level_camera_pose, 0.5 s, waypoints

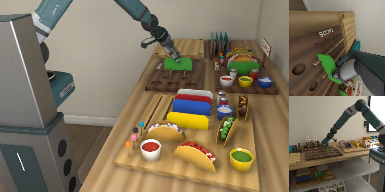R 139 402 1124, 52 79 -32, 28 20 94, 0, tips 16 38 125, 22 54 123, 5 52 121. Base. Camera 495, -3 46 89, 100 6 0
R535600531552579468528520594000t500500500i500500500m500500500 B500500500

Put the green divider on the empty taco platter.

R535604531553579468528520594000t500516494i499494497m500494497
